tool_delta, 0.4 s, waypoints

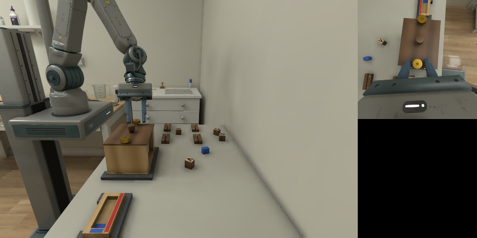R -141 190 550, 8 86 -51, -99 -1 -17, 38. Base. Camera 316, 0 32 95, 100 -1 0

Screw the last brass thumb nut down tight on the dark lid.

R500500500516469463500 B500500500
